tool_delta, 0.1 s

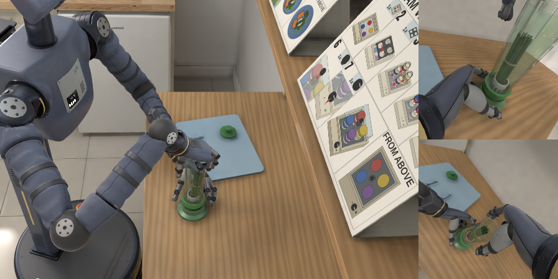R 25 981 869, 0 100 0, 89 0 46, 86, tips 15 -4 125, 24 97 126, 6 97 125, -10 40 66, -22 39 60. L 26 1143 883, -7 57 -82, -100 0 9, 96, tips 15 10 124, 24 -102 126, 6 -104 125, -10 -40 66, -21 -39 60. Base. Camera 1175, 5 70 71, 100 -7 0

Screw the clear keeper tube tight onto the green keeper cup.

R500500509500500470501t500500500i500500500r500500500l500500500 L501500504500500500500t500500500i500498500m500500500r500500500l501500499 B500500500
